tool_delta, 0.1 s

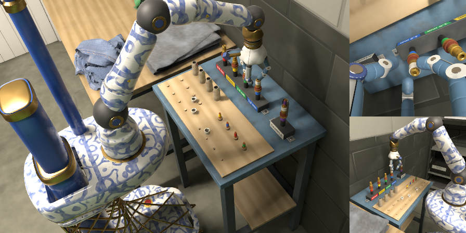R 144 953 1010, 1 100 0, 46 -1 89, 30, tips 0 -23 146, 20 11 147, -20 11 147. Base. Camera 1101, -11 74 67, 99 14 0

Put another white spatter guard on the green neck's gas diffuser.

R526456510501501515500t500500500i500500500m500500500 B500500500
